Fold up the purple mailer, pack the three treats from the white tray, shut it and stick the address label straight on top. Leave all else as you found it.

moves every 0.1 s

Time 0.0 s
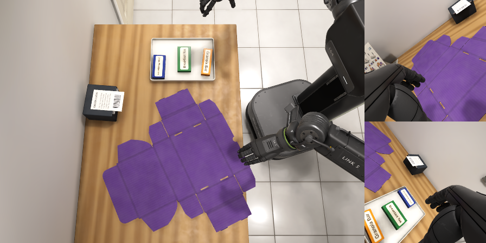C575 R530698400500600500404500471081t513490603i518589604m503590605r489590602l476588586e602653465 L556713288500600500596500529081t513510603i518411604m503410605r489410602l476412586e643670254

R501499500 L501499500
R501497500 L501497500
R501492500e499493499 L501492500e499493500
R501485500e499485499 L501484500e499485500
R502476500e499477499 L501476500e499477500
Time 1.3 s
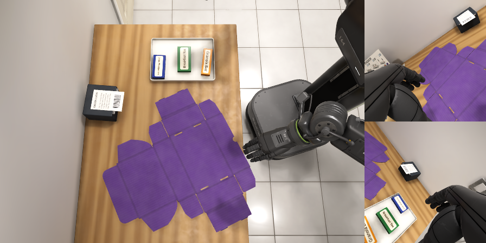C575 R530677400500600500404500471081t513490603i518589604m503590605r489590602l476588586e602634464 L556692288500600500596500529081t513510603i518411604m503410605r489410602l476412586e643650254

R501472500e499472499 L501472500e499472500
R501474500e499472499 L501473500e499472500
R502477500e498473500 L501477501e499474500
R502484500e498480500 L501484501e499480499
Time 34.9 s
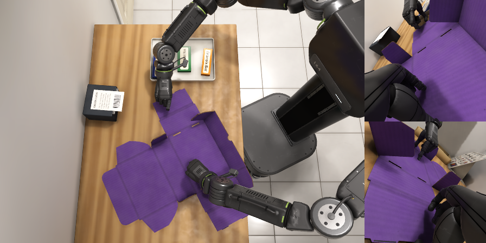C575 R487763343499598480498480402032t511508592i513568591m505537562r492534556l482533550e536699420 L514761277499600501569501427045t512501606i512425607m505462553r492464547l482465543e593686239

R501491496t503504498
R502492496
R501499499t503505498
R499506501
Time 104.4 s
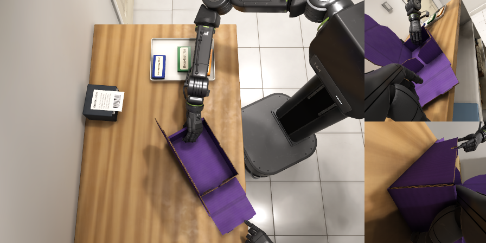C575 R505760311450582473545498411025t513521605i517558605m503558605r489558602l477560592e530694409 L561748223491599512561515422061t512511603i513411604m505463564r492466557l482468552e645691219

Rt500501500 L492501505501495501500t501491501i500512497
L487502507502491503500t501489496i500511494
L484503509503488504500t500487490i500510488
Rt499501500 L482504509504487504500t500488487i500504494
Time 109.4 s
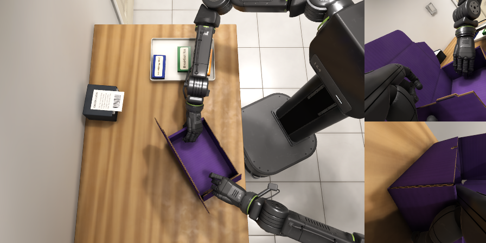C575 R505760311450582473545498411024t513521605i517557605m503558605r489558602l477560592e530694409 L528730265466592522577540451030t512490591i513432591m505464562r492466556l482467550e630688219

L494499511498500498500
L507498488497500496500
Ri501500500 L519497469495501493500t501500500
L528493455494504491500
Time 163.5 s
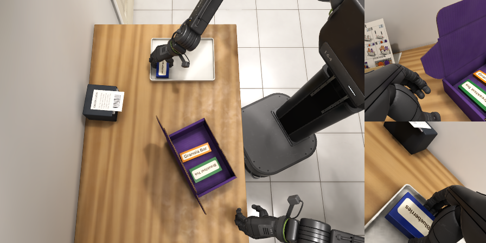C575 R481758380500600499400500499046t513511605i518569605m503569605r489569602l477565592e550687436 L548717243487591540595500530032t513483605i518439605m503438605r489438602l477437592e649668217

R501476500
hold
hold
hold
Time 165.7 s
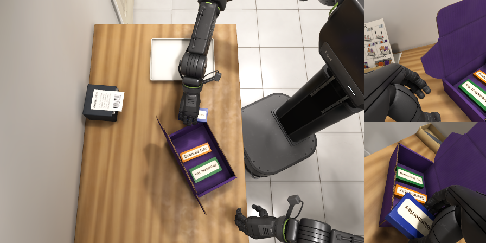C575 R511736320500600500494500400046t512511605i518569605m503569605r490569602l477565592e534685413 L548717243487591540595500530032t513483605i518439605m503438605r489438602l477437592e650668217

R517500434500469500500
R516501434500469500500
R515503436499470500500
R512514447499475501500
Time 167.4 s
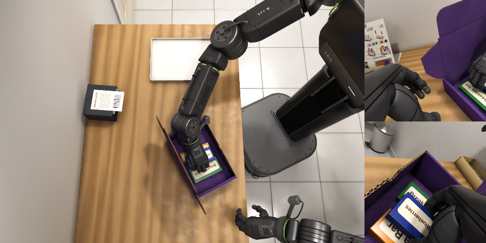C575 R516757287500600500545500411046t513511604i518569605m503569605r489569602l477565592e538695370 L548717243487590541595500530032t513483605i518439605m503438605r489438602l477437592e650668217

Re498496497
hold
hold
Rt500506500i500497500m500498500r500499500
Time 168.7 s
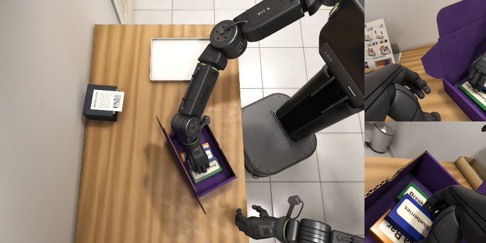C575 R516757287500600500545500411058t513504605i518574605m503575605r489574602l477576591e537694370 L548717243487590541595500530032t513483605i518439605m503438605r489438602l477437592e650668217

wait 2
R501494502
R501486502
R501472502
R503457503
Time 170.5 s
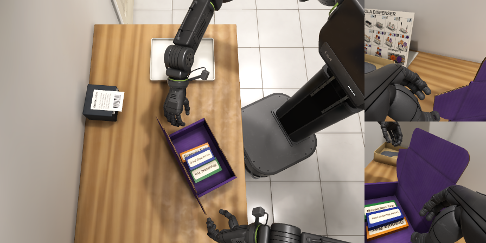C575 R502722315527592472456486411028t513520604i518559605m503561605r490560603l477562592e535683416 L525712238465577554579493561028t513481604i518440605m503440605r489440602l477438592e632673220

R478478540494538483500i500501500 L489499499
R478479535494538483500
R475482522495536484500
R468487504495533485500e495495495
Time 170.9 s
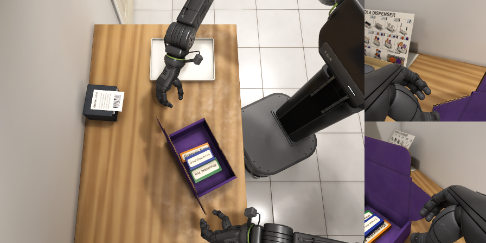C575 R494714327528584454421493439029t513519605i518560605m503559605r490560603l477562592e539678427 L520712238464576554578493562028t513481604i518440605m503440605r489440602l477438592e629673220

R463492485496529487500
R460496472496525489500
R468498471497519492500
R481499480498512495500
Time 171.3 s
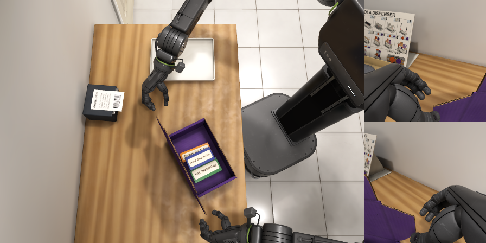C575 R481712322523577441405505470029t513519605i518560605m503559605r490560603l477562592e534679419 L520712238464576554578493562028t513481604i518440605m503440605r489440602l477438592e629673220

hold
hold
hold
hold
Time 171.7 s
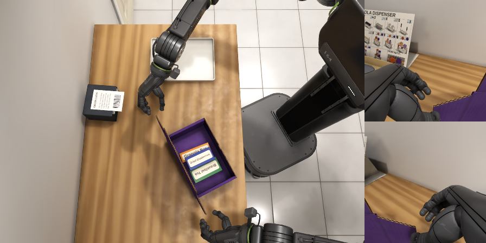C575 R479712319522576439404507475029t513519605i518560605m503559605r490560603l477562592e533680416 L520712238464576554578493562028t513481604i518440605m503440605r489440602l477438592e629673220

hold
hold
R501499500 L501499500
hold
hold
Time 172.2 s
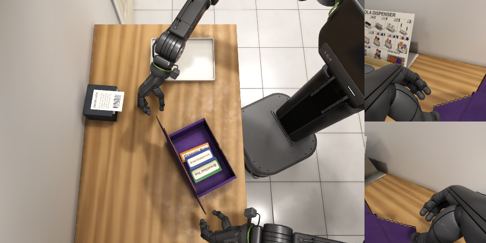C575 R479712319522576439404507475029t513519605i518560605m503559605r490560603l477562592e533680416 L520712238464576554578493562028t513481604i518440605m503440605r489440602l477438592e629673220

hold
R503506495t500503500i500498500m500497500r500497500l500497500 L498506505t500498500i500503500m500502500r500502500l500503500
R505512490t500504499i500499500m500499500 L495512509i500502500m500501500r500503500
R507518486t500510497i500496499m500498499 L492518513t500492499i500505499m500502500
R507519484t500501500i500499500m500499500 L491519515500499500500t499500500i500501500m500499500
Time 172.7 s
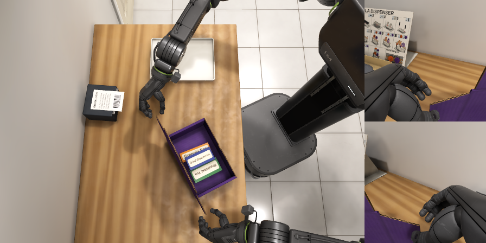C575 R480715316522576439404507475023t513523604i518558605m503558605r490558603l477560592e533682414 L518715240464576554578493562024t513479604i518443605m503442605r489442602l477441592e628675221

R507520484501500501500t500505499i500497500m500498500 L491520515t500495499i500504499m500502500
R508519485t501509497i500495499m500497499 L492518515t500502500i500499500
R506514490t500497500i500499500m500499500 L495513511t500496500i500501500m500501500
Rm500501500 Lt501490498i500504499m500502499
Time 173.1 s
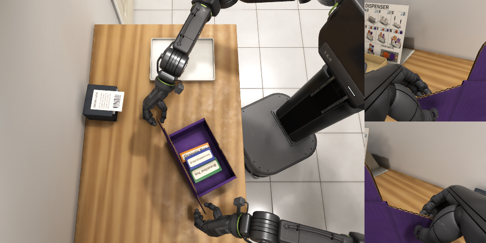C575 R482721311521577440404507475012t513530602i518554604m503555604r490557603l477559592e533685410 L515721244464576553578493563020t513477604i518445605m503443605r489443602l477441592e624679223

Rt499492502 Lt501485496i500507498m500503499
Rt500499501i500499500m500498500r500496500l500497500 Lt500502501i500500501m500502501r500502500l500503500
Rt500503501i500497501m500496501r500494500l500495500 Lt499508502i500501501m500503501r500505500l500505500
Rm500496500r500494500 Lm500503501
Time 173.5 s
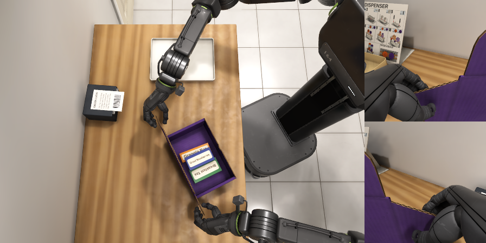C575 R482722311521577440403507475019t513524604i518555605m503555605r490554603l477557592e533686409 L515722245464576553577493563013t513472603i518447605m503445605r489445602l477444592e624679224

Rt500504500i500496500m500495500r500494500l500495500 Li500504500m500505500r500505500l500505500
Rt500505500i500494500m500494500r500494500l500495500 Li500504500m500505500r500505500l500505500
Rt500505500i500494500r500494500l500495500 Li500504500m500506500r500505500l500505500
Rt500504500i500494500m500495500r500494499l500495500 Li500504500m500505500r500505500l500505500
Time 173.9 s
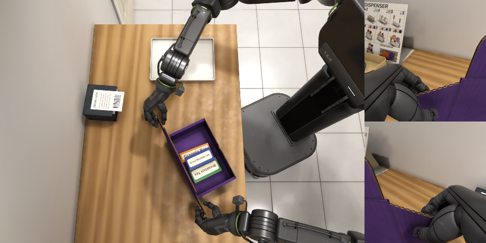C575 R482722311521577440404507475008t513529605i518549606m503548606r490548603l477551592e533686409 L515722245464576553577493563013t512477604i518452605m503451606r489450602l477450592e624679224

Rt499500500i500493500m500494500r500499499l500495500 Li500504500m500506500r500505500l500505500
Rt500502500m500496500r500498499l500495500 Li500504500m500505499r501500500l500505500
Rt501509497i500496498m500499499r500498499l500494500 Lt500498500m500501499r500501500
Rt501516495i499495497m500499498 Lt501493499i500502499m500501499r500501499l500504500
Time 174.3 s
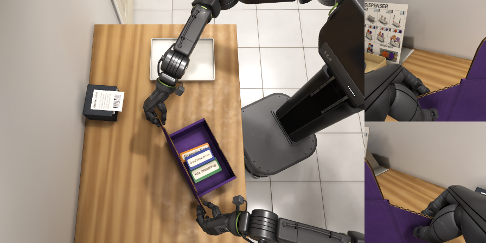C575 R482722311521577440404507475002t513529605i518543606m503544606r489546602l477545592e533686409 L515722244464576553577493563008t512477604i518456605m503457605r490453602l477455592e624679224

Rt502519492i499494496m500497497r500497499 Lt501487497i500504498m500502499l500504500
Rt502518493r501496498 Lt502481494i499508497m501505498r500503499l500501500
Rt502519493i500492496m501494498l500498500 Lm501506498l500502500
Rt502517494 Li499507497m501507497l500502500
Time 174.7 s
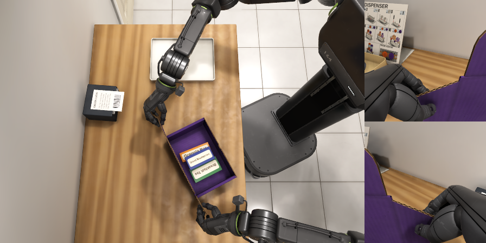C575 R482722311521577440404507474000t513532604i517543605m503545605r489546602l477542592e533686409 L515722245464576553577493563000t513469603i517459604m504457605r489454602l477458592e624679224

Ri499490496l500498500 Li500508497m500507497r501503499
Lt501486495m500507497
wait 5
L502499501
hold
hold
hold
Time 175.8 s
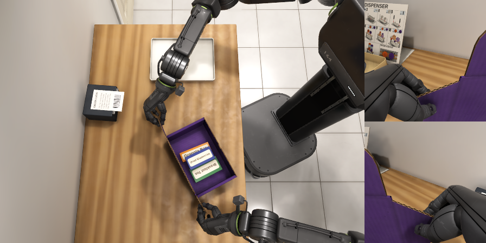C575 R482722311521577440404507474000t513532604i516542605m504544605r490546602l477540592e533686409 L515722245464576553578493563000t513470604i519460605m504458605r490455602l477460592e624679224

R507499503500510500500 L506499504500491500500
R512499505500519500500 L510499508500481500500
R517499505500526500500 L514499512500475500500
R519498504499526500500 L514498514500474501500t502485495i498507497e501514505
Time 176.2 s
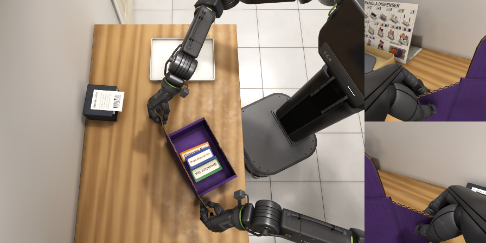C575 R484722312512577437401507490000t512532604i516542605m504544605r490546602l477540592e535688411 L517722246457577547567493574000t513470604i519460604m504458605r490455602l477460592e626681224

R519498500499524500500 L511498516500476501500
R519498497499521500500 L509499518500479501500
R519499493499517500500e503512486 L506499520500483500500
R519499491499513500500 L504499521501487500500
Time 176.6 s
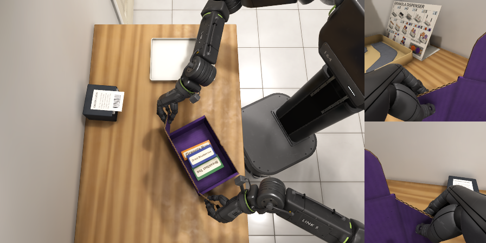C575 R488722312497577436401507512000t512533604i516544605m504544605r490545602l477540592e537693409 L520721249447577536549493587000t512469604i518459605m504457606r490455602l477460592e625685226

R518499490500509500500i500487494r500499500 L502499520501491500500t504487495i499509496m500508496
R516499489500506500500t501515494i501488495m500496498 L500499519501494500500
R514500488 L498499518t504487495i499511495m500507496
R512500487 L497500517
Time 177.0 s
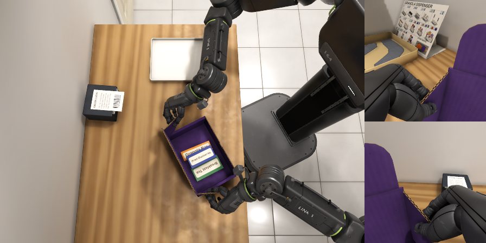C575 R493721310490577437403506523000t514534604i516547606m504544605r490543601l477540592e538695406 L521721254443576530539493592000t514469604i517456606m503460605r490457601l477460592e622688228

R509500489 L497500514t500487495i499512495m500504498
Rt496514495i498486495
Rt498516493 Lt498486495i500513495
hold
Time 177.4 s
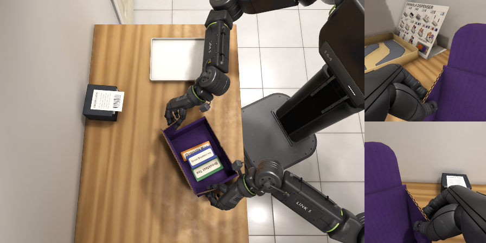C575 R494721309488577438404506526000t517536604i517550607m503546606r490543601l477540592e538696404 L521721256442577528537494593000t517467603i515453606m502458605r490457601l477460592e621689229

L498502506
Lt498489496m502507497
hold
Rt499507497i500491497m500496498 Lt498494498i501508498m501504498
Rt500499500i500499500m500499500 Lt499500500i499500500m499500500
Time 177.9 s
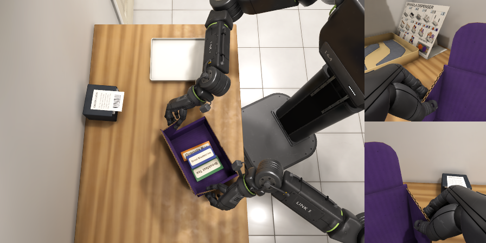C575 R494721309488577438403505526000t517537603i517551607m503546606r490543601l477540592e538696404 L521721256443577528537494593000t518467603i516452607m503457606r490457601l477460592e621689229

Ri500501500m500501500r500501500l500501500 Lt499501500i499499500m499499500r500499500l500499500
Rt499498500i500501500m500501500r500502500l500502500 Lt499502500i499499500m499499500r500498500l500498500
Rt499499500i500500499m500501499r500503500l500503500 Lt499502500i500500499m500499499r500497500l500497500
Rt499498500i500500499m500502499r500504500l500504500 Lt499502500i500500499m500498499r500496500l500496500
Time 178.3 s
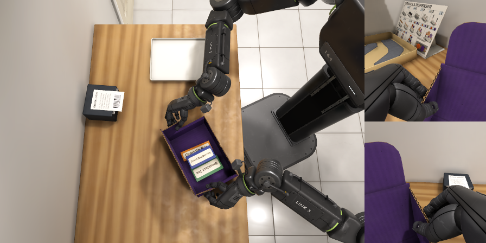C575 R495721308489577437403506524007t518533604i516556608m503549606r490545601l477542592e538696403 L520721257443577529538493592007t517469603i515447608m501454606r490455601l477459592e620689229

Rt497490500i501506498m501508499r500509500l499512500 Lt498510501i501491499m500490499r500493500l499488500
Rt496481500i502509497m501515499r500510500l499519500 Lt496519500i502487497m501482499r499485501l499481500
Rt496480501i502513497m500515500r500514501l500521500 Lt497519501i503484496m500485500r499482501l500479500
Rt498488500i502510497m500510500r500511501l500515500 Lt497511500i503488496m501486499r500486501l500485500
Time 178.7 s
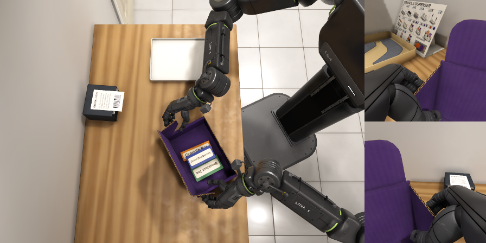C575 R495721307490577436403507523033t514518604i517566605m504562605r490556601l476559592e538696403 L520721258443576530539493592036t514485604i516434605m502439605r489442602l476441592e620689229

Rt499495500r500510501l501509500 Lt499503500i503493497m502491499l501491500
Rt499499500i500499501r500507500 L501499501t499499500i501502501m502494499r500497500
Ri500496502l500501500 Li500505502m501500500
Rm500499500r500502500 Li499506503m500503501
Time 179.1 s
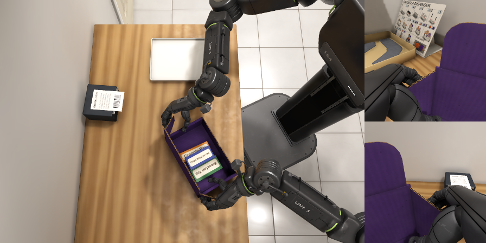C575 R495721307490577436403507523043t513513604i518569605m503567605r490567602l477568592e538696403 L520721258443576530539492592045t513488604i518431604m504430604r489434602l477432592e620689229

Ri500496501r500499500
hold
R498498506499495500500t500497500i500501500m500502500r500502500l500503500 L504498495500505502500t500503500i500498500m500498500r500497500l499497500
R493495517497487501500 L510495484501512504500m500498500
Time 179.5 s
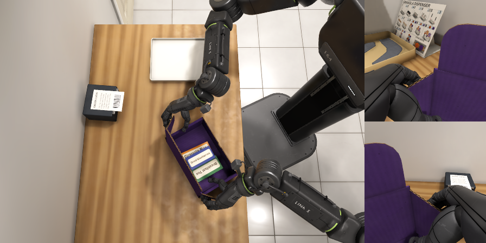C575 R495721307491576436403507522042t513513604i518567605m503566605r490566602l477568592e538696404 L520721258443576531540493591042t513488604i518433605m503433605r489433602l477431592e621689229

R488492526495480502500i499502500 L514492474501520505500
R485491531493475502500 L516491469502525507500t500501500
R484493529492473502500e501470541 L513493469502528507500
R482496524492471502500 L509497472503529508500
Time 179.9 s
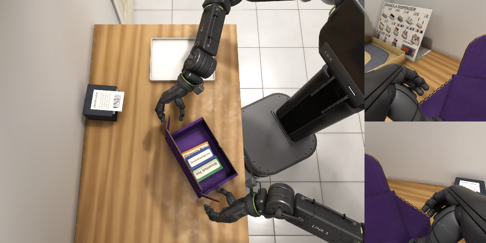C575 R491719315506573431400506497046t513510604i517569605m503568605r490569602l477570592e539689417 L524719250448572546562494578046t513490604i518431605m503431605r489431602l477429592e633682223

R482499517492471502500i501500500 L503500476503529508500
R482500511492474503500 L499501480503526508500
R482500507492477503500t500499500m500501500r500501500l500501500e495493496 L496501482502523508500t500501500m500499500r500499500l500499500
R479501500493477503500t500495500i500505500m500505500r500505500l501503500 L487501483502522508500t500505500i500495500m500495500r500495500l501497500
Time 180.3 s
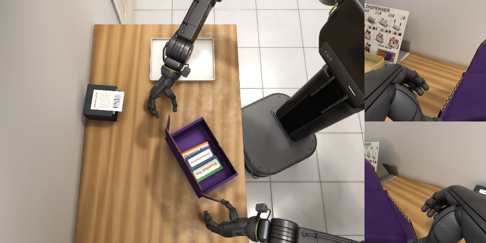C575 R487720319525568431405503469046t513510604i518569605m503568605r490569602l477571592e537682421 L525720244459567562582497558046t513490604i518431605m503431605r489431602l477429592e635675220

R476502489492475503500 L476502486502524508500e468531517
R480502479492476503500m500504500 L470501496503524508500i500496500
R487501471493481502500i500501500l499502499 L469501507503520507500l500498500
R495500474495488502500 L477500511502513505500
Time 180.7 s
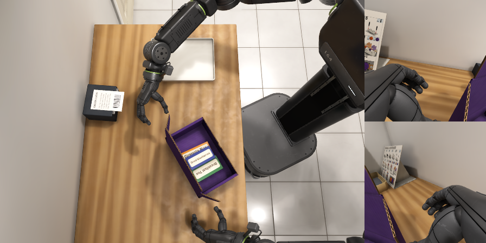C575 R479721315542563435418497443056t512505604i518574605m503573605r490574602l478574592e534688408 L517720240473562573594503533056t513495604i518426605m503427605r489426602l477426592e624684225

R500499484498494501500 L488499510
R502498494l500501500 L497498506
hold
hold
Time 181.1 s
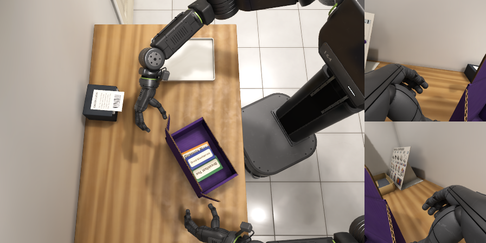C575 R479720311545562436421495439056t512505604i518574606m503573605r490574602l477576591e533689403 L513720243475561575596505527056t513495604i518426605m503427605r489426602l478426592e620685228

hold
hold
R501500500500499500500m500501500r500501500 L502500501
R504500498499497500500t500498500i500502500m500502500r500502500l500501500 L509500505500497500500t500502500i500499500m500498500r500498500l499497499
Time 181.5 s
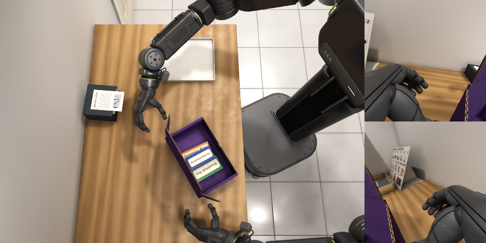C575 R479721310545562436421495439056t513505604i518573606m503574605r490574602l477576591e533689402 L513720243475561575596505527056t513495604i518426605m503427605r489426602l478426592e620685228

R507500496499494500500t500497500i500503500m500503500r500503500l500502499 L516501509500495500500i500498500m500497500r500497500l499496499
R513500494m500502500 L517500515500495501500t500502500i500498500
R517499493500496500500t500497500i500502500m500502500r500503500l500502499 L513499518t500502500i500498500m500498500l500497499
R519499490t500497500i500502500m500502500l499504499 L505499522t500503500i500497500m500498500r500498500l500497499
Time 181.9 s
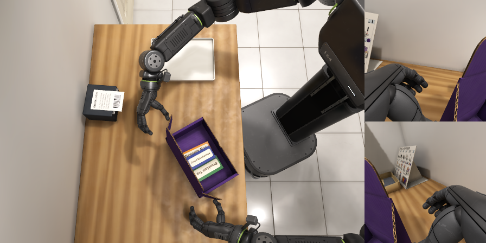C575 R482721309549561438424495435061t512503604i518576606m503576605r490577602l478575592e533690401 L517721246471561574595506532060t512497604i518424605m503424605r489423602l477422591e626685225

R518499488t501498500i500501500m500501500r500501500l499504499 L499499523i500499500m500499500r500499500l500499500
R518500484 L495499525t501502500i500499500
R517500482t501502500i500498500m500497500r500497500l500498501 L493499524t501497500i500503500m500503500r500503500l500503501e488495501
R515499482t501504500i500499500m500499500 L491499522t501495500i500502500m500501500e486495502
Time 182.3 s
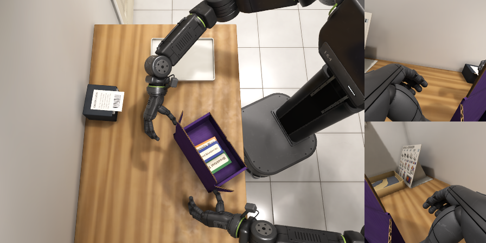C575 R487721304550561439425495434064t512501604i518577606m503577605r490577602l477578591e534690401 L516721254471561574595506532063t512499604i518423605m503423605r489423602l477422591e625684225

R511499482t501511500i500495500m500497500r500495500l500495501 L490499518t501487500i500506500m500503500r500506500l500505501e485496503
R507498482t501520499i499490500m500495499r500496500 L488499515t501479499i500510500m500506500e484499506
R503499483t502528496i499485499m500491499 L487499511t500499500i500502500m500502500r500502500e483501507
R501499488t502525495i500485498m500490499 L490499507t500505500i499500500m500503500r500501500e487502506
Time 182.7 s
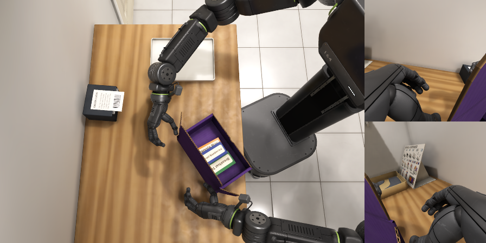C575 R490721298549561439425495434037t513519604i517567605m503571605r490572602l477573592e533691398 L512721259471561574595506532041t513483604i518431605m503428605r489428602l477427592e620683226

Rt500488501i500504500m500500501 Li500497500
Lm500501500
Ri500510501 L501499501
R501499501m500502500
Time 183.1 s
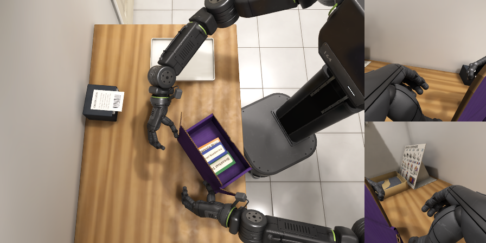C575 R490721296549561438425495434045t513513605i517569605m503570605r490572602l477573592e533691396 L510721260471561574595506532051t513492604i518429605m503429605r489428602l477427592e619683227

hold
R496499506500499500500t500496500i500503500m500503500r500502500l500503500 L508495491
R487499516500498500500t500497500 L520489475
R483499526500496500500 L532478463498499499500t500494500i500505500m500506500r500506500l500506500
